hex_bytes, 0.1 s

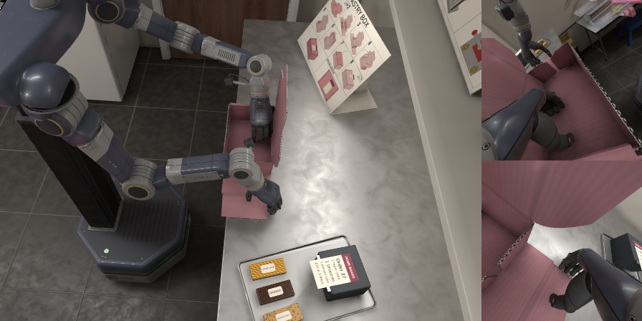R 83 1107 590, -24 97 2, 97 24 -5, 52, tips 15 14 124, 21 81 126, 4 81 125, -12 80 121, -27 82 109. L 74 1112 865, 0 100 2, -8 -2 100, 51, tips 15 -14 125, 22 -83 126, 4 -79 125, -12 -80 121, -28 -82 109. Base. Camera 1130, 2 83 56, 100 -2 0

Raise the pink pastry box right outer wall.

7FC79D72A7848127BE7C78008008008008008008008008008008008008008008007F58008027FD80480C75E800800800800800800800800800800800800800800800800800800
